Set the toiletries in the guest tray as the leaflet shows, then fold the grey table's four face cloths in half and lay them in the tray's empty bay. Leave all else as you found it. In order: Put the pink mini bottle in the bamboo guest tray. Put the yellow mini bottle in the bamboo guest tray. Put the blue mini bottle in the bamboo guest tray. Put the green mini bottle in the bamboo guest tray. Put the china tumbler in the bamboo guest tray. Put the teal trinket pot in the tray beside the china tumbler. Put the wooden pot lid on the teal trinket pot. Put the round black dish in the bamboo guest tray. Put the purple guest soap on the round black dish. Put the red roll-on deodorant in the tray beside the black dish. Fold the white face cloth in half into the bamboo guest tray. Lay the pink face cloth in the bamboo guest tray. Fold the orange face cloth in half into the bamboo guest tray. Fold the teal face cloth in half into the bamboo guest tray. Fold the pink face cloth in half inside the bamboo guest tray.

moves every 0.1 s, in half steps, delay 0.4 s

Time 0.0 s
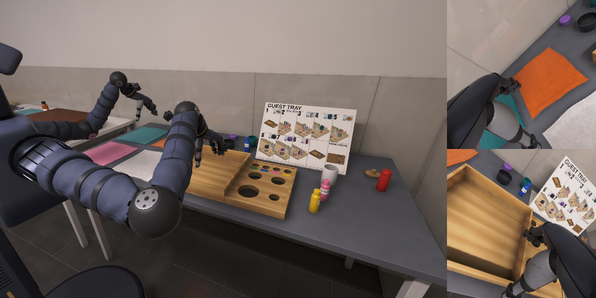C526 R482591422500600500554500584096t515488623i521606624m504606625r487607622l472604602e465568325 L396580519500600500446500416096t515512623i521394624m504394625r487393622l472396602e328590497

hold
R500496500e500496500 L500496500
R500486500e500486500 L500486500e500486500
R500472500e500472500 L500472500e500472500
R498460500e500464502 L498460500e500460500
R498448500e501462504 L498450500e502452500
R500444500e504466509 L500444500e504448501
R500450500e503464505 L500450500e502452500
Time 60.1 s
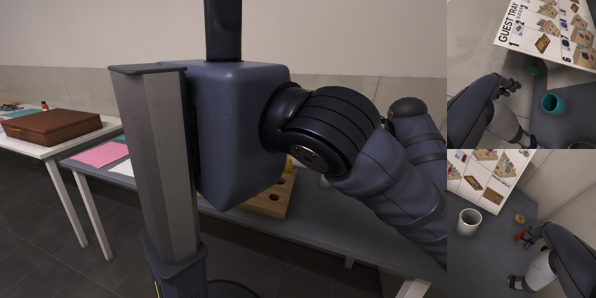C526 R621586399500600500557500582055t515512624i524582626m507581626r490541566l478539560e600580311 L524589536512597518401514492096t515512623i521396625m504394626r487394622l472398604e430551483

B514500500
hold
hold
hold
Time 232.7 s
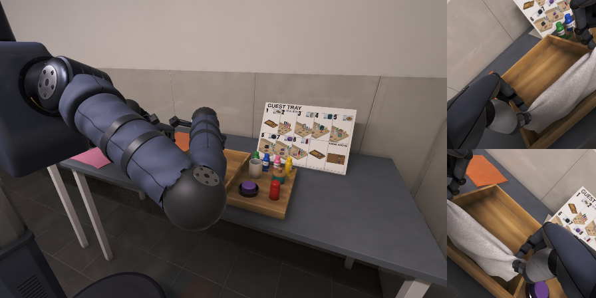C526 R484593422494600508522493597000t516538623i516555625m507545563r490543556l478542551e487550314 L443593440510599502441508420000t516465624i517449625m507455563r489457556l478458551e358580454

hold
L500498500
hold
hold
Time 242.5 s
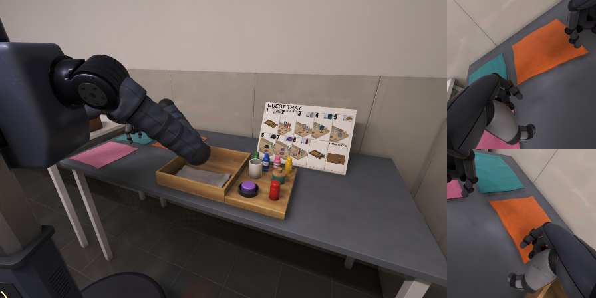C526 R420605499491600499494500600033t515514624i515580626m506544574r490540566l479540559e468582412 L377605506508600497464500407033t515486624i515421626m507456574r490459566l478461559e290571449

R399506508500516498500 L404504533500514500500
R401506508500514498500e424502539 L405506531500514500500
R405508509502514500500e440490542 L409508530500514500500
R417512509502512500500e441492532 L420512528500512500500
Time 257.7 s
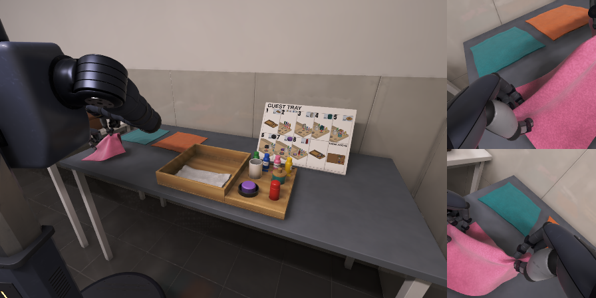C526 R351597506493600506526496596000t513539624i521553625m506545562r490543556l478542551e423565451 L319624523531593479443500418011t515474624i516439626m507457574r490460566l479461559e266565440

Lt500496500i501507499
Lt500495500
Lt500495500
Lt500494500i501504499
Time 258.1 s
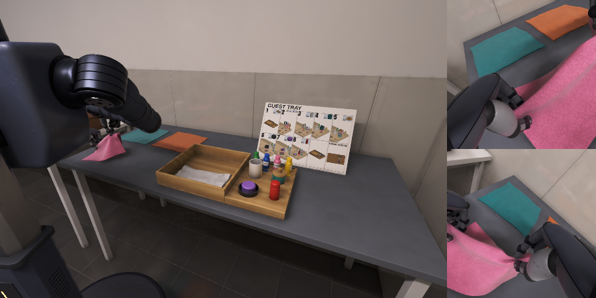C526 R351597506493600506526496596000t513539624i521553625m506545562r490543556l478542551e423565451 L319624523531593479443500418003t515469624i516446626m507457574r490460566l479461559e266565440

Lt500493500
Lt500492499
Lt500495499i500503499
Lt501488496i501511496m500500499r500500499l500500499
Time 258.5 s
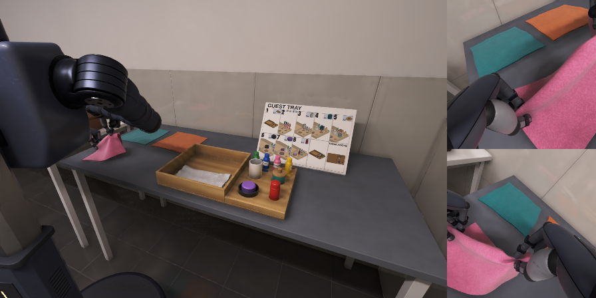C526 R351597506493600506526496596000t513539624i521553625m506545562r490543556l478542551e423565451 L319624523531593479443500418000t515467625i517448626m507457574r490460566l479461559e266565440

Lt502482494i503517493m500500497r500500497l500500497
Lt502478492i504520492
Lt502476492i503520491m500500497r500500497
Lm500500497r500500497l501499498
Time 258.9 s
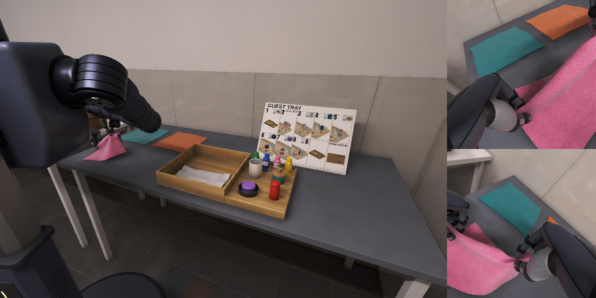C526 R351597506493600506526496596000t513539624i521553625m506545562r490543556l478542551e423565451 L319624523531593479443500418000t515466626i517448626m507457574r490460566l479461559e266565440

Lm500500497l501499498
L498494502500500502500m500500497r500500497l501499498
L496484501501500504500m500500497r500500497l500500498
L493478503503502505500m500500497l500500498
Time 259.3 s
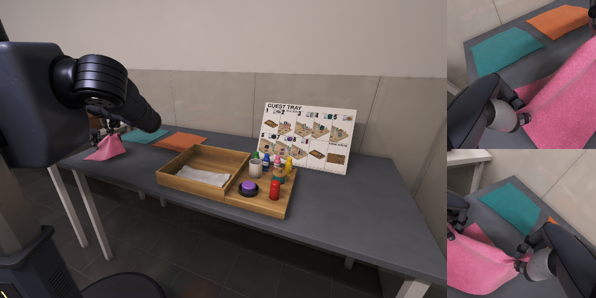C526 R351597506493600506526496596000t513539624i521553625m506545562r490543556l478542551e423565451 L319624523531593479443500418000t515464625i517449626m507457570r490460562l479461556e266565440

L493476503505502505500m500500497r500499497l500500498
L493474503505502507500m500500497l500499498
L491474502505502507500m500499498
L493474503505502507500m500499498r499499499l500499499e486480501
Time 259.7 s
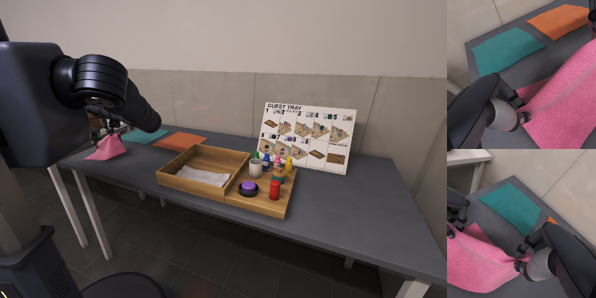C526 R351597506493600506526496596000t513539624i521553625m506545562r490543556l478542551e423565451 L318622524529594480443500418000t515464625i518448626m507457567r490460559l479460554e265564440

L493472503505502505500m500499499l500499499
L493470503505504505500m500499499r499499499
L494470501505504507500r500498499
R502498500 L493462503507502507500
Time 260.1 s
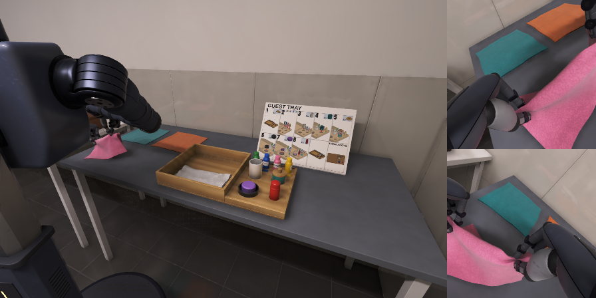C526 R351597506493600506526496596000t513539624i521553625m506545562r490543556l478542551e423565451 L316615525523596484442500419000t515464625i518448626m507456563r490459557l478459552e262561440

R502494498 L493454503509502508500
R502488498502498500500 L492450501511502508500
R500482500 L494450501511502508500
R502476500502498498500 L494450501511502508500
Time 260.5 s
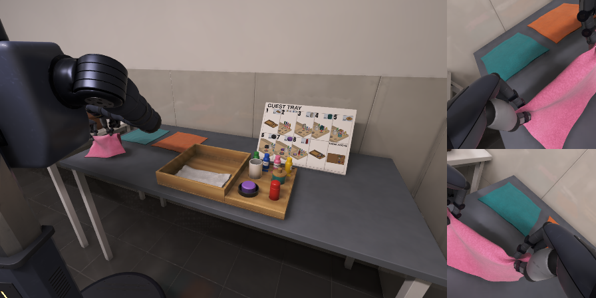C526 R351597506493600506526496596000t513539624i521553625m506545562r490543556l478542551e423565451 L315610525519597487440501420000t515464625i518448626m507455563r490457556l478458551e260558440

R502472498502498498500 L494450501511502508500
R504468501502498498500 L494452499509502506500
R504466501502496498500 L496450497508500503500
R504466501502496498500 L499450496506498501500
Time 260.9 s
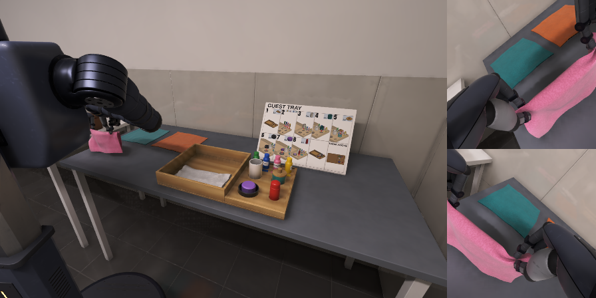C526 R352594506494600507525495597000t513539624i521553625m506545562r490543556l478542551e423564452 L313599526513599495439504421000t515464625i518448626m507455563r490457556l478458551e256553439

R504466499502498498500 L499452494504496499500
R502472500502498498500 L501460496502496498500
R500478500 L500470498502498498500
R502488498 L500484498
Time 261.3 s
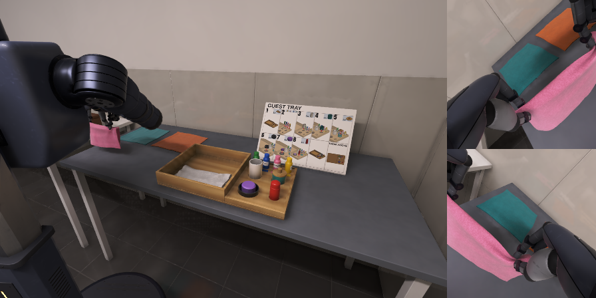C526 R352586506495599509522493597000t513539624i521553625m506545562r490543556l478542551e424562453 L312587525510600501439507421000t515464625i518448626m507455563r490457556l478458551e253550438

hold
hold
R500500500
hold
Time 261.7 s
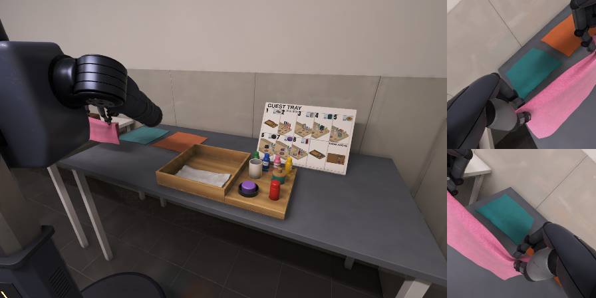C526 R353582506495599510522492597000t513539624i521553625m506545562r490543556l478542551e424560454 L312582525511599503440509420000t515464625i518448626m507455563r490457556l478458551e251548438

R500500500
hold
L500500500500498500500
hold
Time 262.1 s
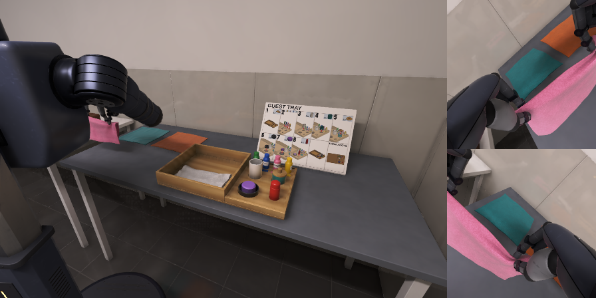C526 R353582506495599510522492597000t513539624i521553625m506545562r490543556l478542551e424560454 L312582525511599503440509420000t515464625i518448626m507455563r490457556l478458551e251548438

hold
hold
hold
B500500496
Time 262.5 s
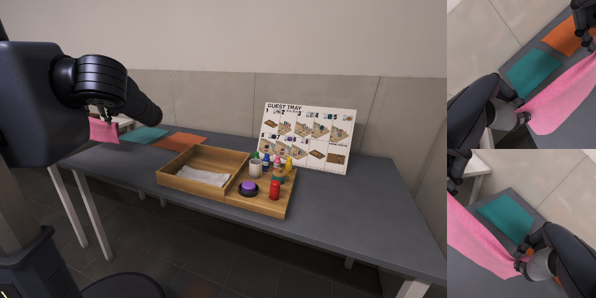C526 R353582506495599510522492597000t513539624i521553625m506545562r490543556l478542551e424560454 L312582525511599503441509420000t515464625i518448626m507455563r490457556l478458551e251548438

B500500485
B500500469
R504500501 L506498501 B500500453
R506500501 B500500441
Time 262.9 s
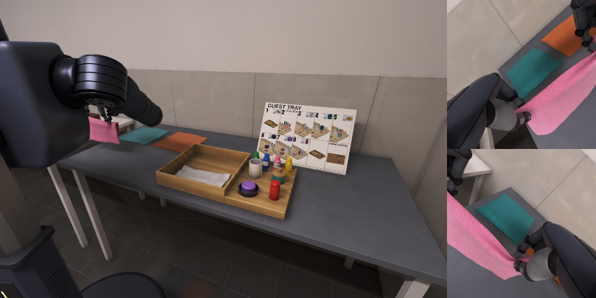C526 R354582506495599510522492597000t513539624i521553625m506545562r490543556l478542551e424560454 L313582525511599503440509420000t515464625i518448626m507455563r490457556l478458551e251548438

R506500499 B500500433
R504500499 L504500499500502500500 B500500430
B500500430
B500500434
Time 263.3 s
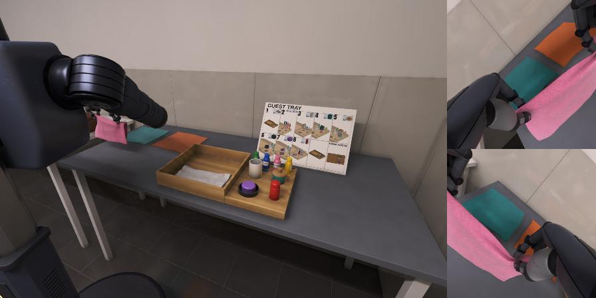C526 R374582507497599510536492593000t512539624i521553625m506545562r490543556l478542551e435560446 L337582532511599501429509430000t516463625i518448626m507455563r490457556l478458551e261548452

B500500442
B500500454
R498498500 L496498499 B500500469
R496498499 B500500485
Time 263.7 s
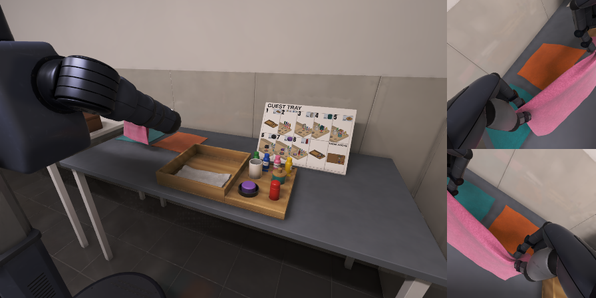C526 R402582503499599511554492584000t512539624i521553625m506545562r490543556l478542551e449560431 L370582534511599499416509446000t516463625i518448626m507455563r490457556l478458551e281548472

R494498501 L492500501500498500500
hold
hold
hold
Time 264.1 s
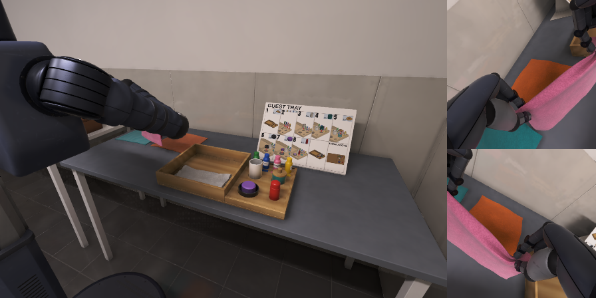C526 R413582499499599511561492579000t512539624i521553625m506545562r490543556l478542551e455560422 L383582533511599498412508453000t516463625i518448626m507455563r490457556l478458551e291548480

hold
hold
hold
hold
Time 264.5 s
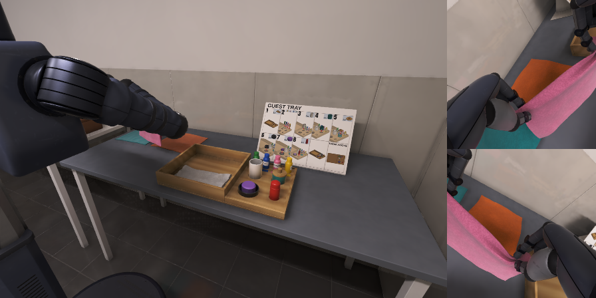C526 R412582500500599511561492579000t512539624i521553625m506545562r490543556l478542551e455560422 L382582533511599498413508452000t516463625i518448626m507455563r490457556l478458551e291548480

hold
hold
hold
hold
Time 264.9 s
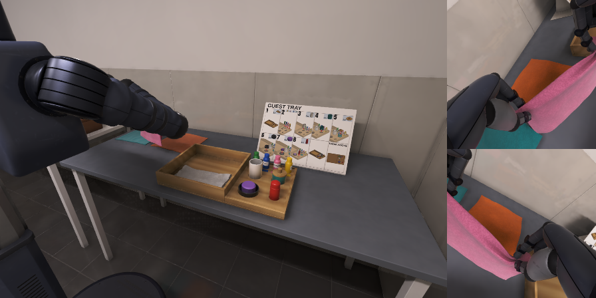C526 R412582500500599511560492579000t512539624i521553625m506545562r490543556l478542551e455560422 L382582533511599498413508452000t516463625i518448626m507455563r490457556l478458551e291548480

hold
hold
hold
hold
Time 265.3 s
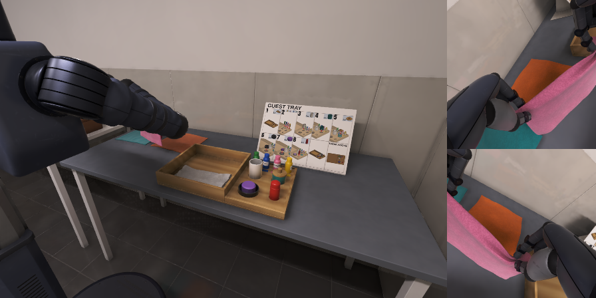C526 R412582500500599511560492579000t512539624i521553625m506545562r490543556l478542551e455560422 L382582533511599498413508452000t516463625i518448626m507455563r490457556l478458551e291548480

hold
R507500493500498500500 L506500491500498500500
R515500484 L512500480
R527500472500496500500 L523500465500496500500
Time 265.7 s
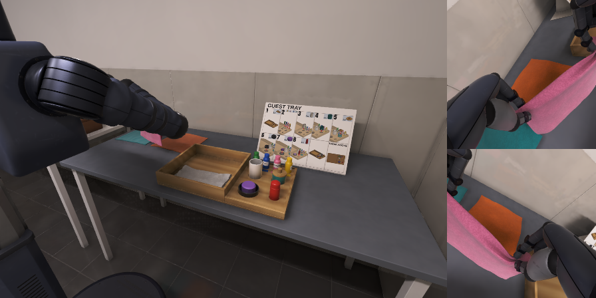C526 R412582500500599511560492579000t512539624i521553625m506545562r490543556l478542551e455560422 L382582533511599498413508452000t516463625i518448626m507455563r490457556l478458551e291548480

R537498462500492500500 L533498453500492500500
R549500452500490500500 L542498438502490500500
R557500445502490500500 L547498431502490500500
R562500440500488500500e570504438 L550498428500490498500
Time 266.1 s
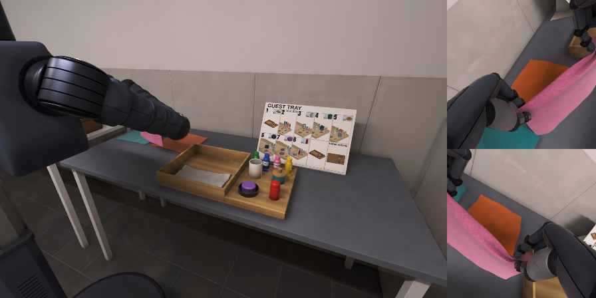C526 R415582497499599511559492580000t512539624i521553625m506545562r490543556l478542551e458561420 L385582530511599498414508450000t516463625i518448626m507455563r490457556l478458551e291548479

R562500440500488498500e571498434 L550500426500490498500
R559500442500488498500e568496429 L548500427500488500500
R559500442500488500500 L548500427500488500500
R560500440500488500500 L548500427500490500500
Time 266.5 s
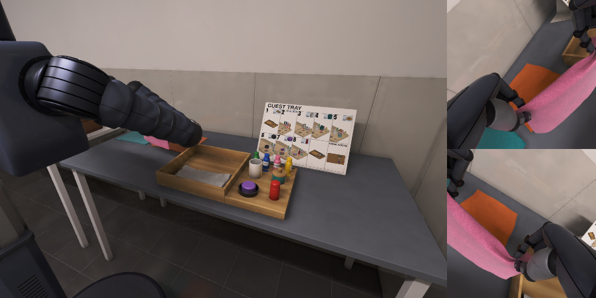C526 R428582484499599512552491585000t512539624i521553625m506545562r490543556l478542551e472563408 L396582514512599500418509443000t516463625i518448626m507455563r490457556l478458551e293552479

R560500440500490500500 L550500426500490500500
R557500441500490500500 L548498427502490500500
R555500441500490500500 L545500429502490500500
R554500441500490498500 L545500429500492500500
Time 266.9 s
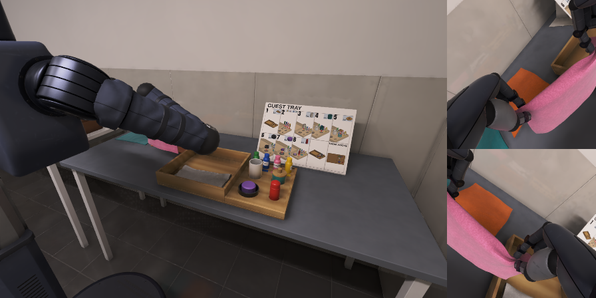C526 R439582473498599512545490589000t512539624i521553625m506545562r490543556l478542551e485562392 L405582501512599501423510437000t516463625i518448626m507455563r490457556l478458551e302557480

R554500441500492498500e542462404 L545500429500492500500
R554502439500492500500 L544500429502492500500
R554500439502492500500 L543502431502492498500e571518489
R552500438502492500500 L543502431502492498500e572516485
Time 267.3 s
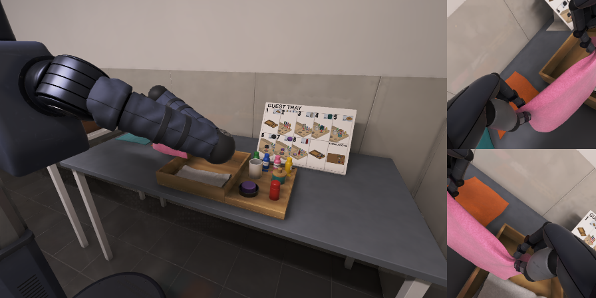C526 R451582460498599513538489592000t512539624i521553625m506545562r490543556l478542551e495558373 L415582485512599502428510432000t515463625i518448626m507455563r490457556l478458551e315563479

R552500438500492500500 L544500429502492500500e577516479
R550502440500492500500 L544500429500492500500e580514476
R552502440500492498500 L543500431500492500500
R552500438502490498500 L543500431502492500500
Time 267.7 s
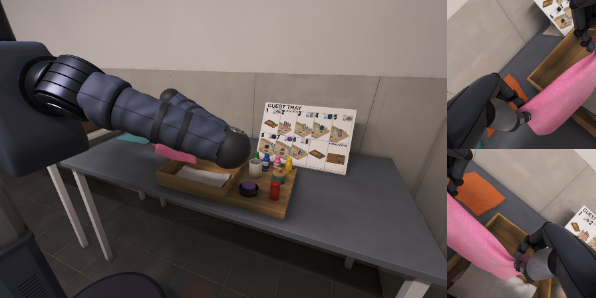C526 R463582447498599514533488594000t512539624i521553625m506545562r490543556l478542551e501547351 L424582470513599505432512428000t515463625i518448626m507455563r490457556l478458551e330567477

R552500440502490500500 L543500431502492500500
R549504444500492502500 L541504432500494500500
R543512451498494502500 L537510440498494500500
R533522463496496501500 L528520456e538506472
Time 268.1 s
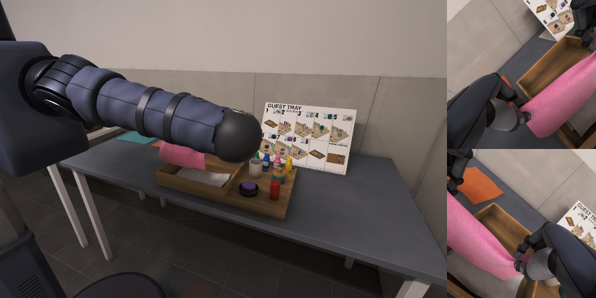C526 R474583434498599514526487596000t513539624i521553625m506545562r490543556l478542551e502530331 L434582455512599506437513424000t515463625i518448626m507455563r490457556l478458551e348570471

R521532475493498503500 L520532471496496501500e520498489
R510538488493498503500 L511540486491498502500e506492503
R505542495493500503500 L505540493491500504500e495500503
R502534498493500503500 L500534498493500503500e490508498
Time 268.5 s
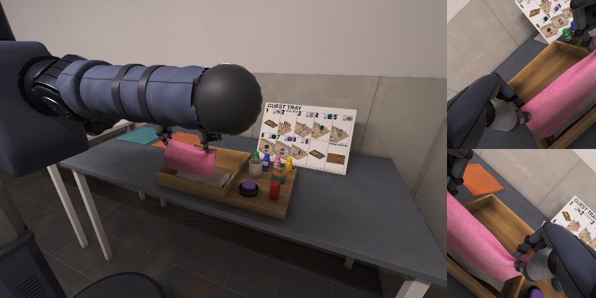C526 R483585424496599513522488597000t513539624i521553625m506545562r490543556l478542551e498515320 L442585443512599506440512421000t515463625i518448626m507455563r490457556l478458551e360572463

R502524498 L500526498494500501500e491510496
R500512498498500502500 L500512500
L498504500
hold
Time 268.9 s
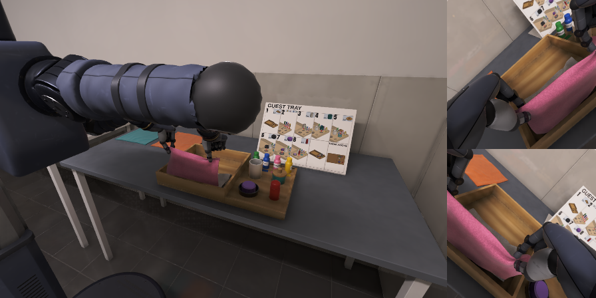C526 R484593422494600508521494597000t513539624i521553625m506545562r490543556l478542551e499517321 L443593440509600501441506420000t515463625i518448626m507455563r490457556l478458551e360572463

hold
hold
hold
hold
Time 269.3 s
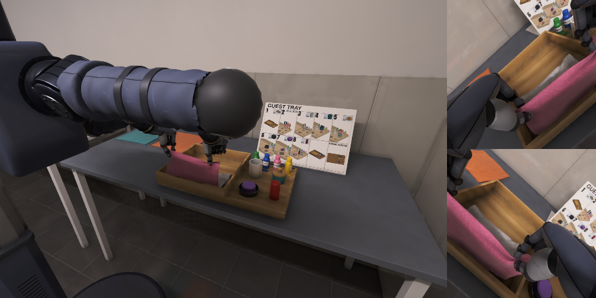C526 R484595422493600507522495598000t513539624i521553625m506545562r490543556l478542551e499518322 L443595440509600500441505420000t515463625i518448626m507455563r490457556l478458551e359573462

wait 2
R501506504498500500500 L503504507500500502500
R504512511 L504510511498500502500
R505516515498500502500 L506516513
R507516516496500501500 L505518515498500502500
R509518518496500501500 L507518518496500501500
R509520520496500501500 L509520520496500501500
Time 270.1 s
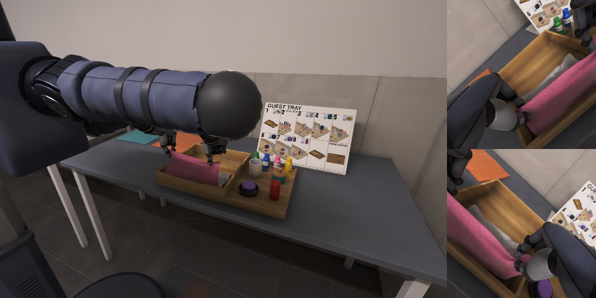C526 R485596423493600506521496598000t513539624i521553625m506545562r490543556l478542551e499520323 L444596441509600499441504420000t515463625i518448626m507455563r490457556l478458551e359573463

R508522522 L510522522496500501500
R510522522498500502500 L510522524496500501500
R512524523498500502500 L510524524496500501500
R512524525498500502500 L510526524
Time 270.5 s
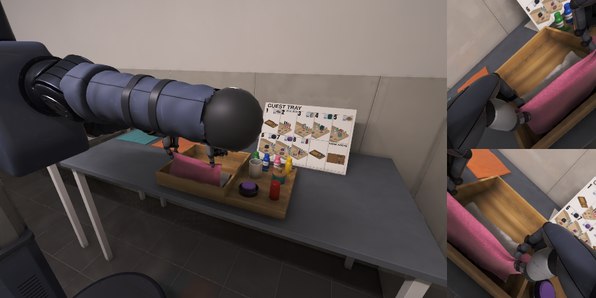C526 R486600426492600503522499598000t513539624i521553625m506545562r490543556l478542551e500526326 L446600445508600496440502420000t515463625i518448626m507455563r490457556l478458551e357573463

R510526524496500499500 L510526524498500502500
R510526524 L510526524
R512526525498500502500 L512526525498500500500
R512526525498500502500 L511526526498500500500e499496506
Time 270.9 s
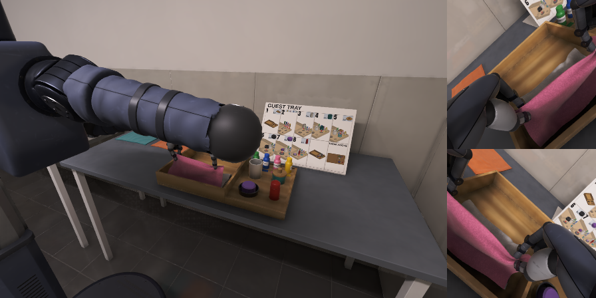C526 R489606432490600501521501598000t513539624i521553625m506545562r490543556l478542551e501533331 L448606450506600494440499420000t515464625i518448626m507455563r490457556l478458551e356574463

R512526525 L511526526496500501500
R512526525498500500500 L510526524
R512526525498500502500 L510526524
R510526524498500502500 L510526524498500500500
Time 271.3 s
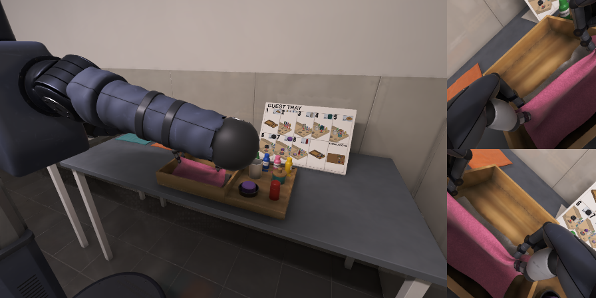C526 R491611437490599499521503598000t513539624i521553625m506545562r490543556l478542551e501540337 L450611455505600492440497420000t515464625i518448626m507455563r490457556l478458551e356574464

R510526524498500500500 L510526524498500502500
R510524522498500500500 L510524522498500502500
R509520518498500502500 L509518518498500502500
R506516513498500502500 L506514513
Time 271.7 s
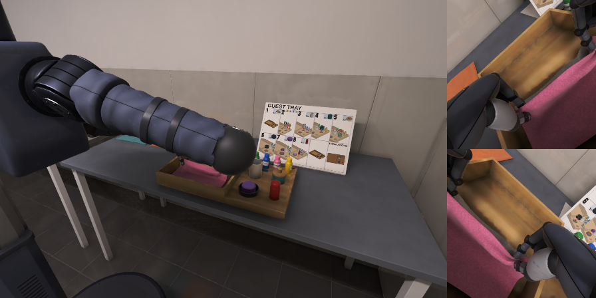C526 R493617442489599497521505598000t513539624i521553625m506545562r490543556l478542551e501546342 L453617460505599490440495420000t515464625i518448626m507455563r490457556l478458551e356574464

R504512511498500500500 L504512511498498500500
R504510509498500500500 L502512509
R503506505 L501508504498500500500
hold
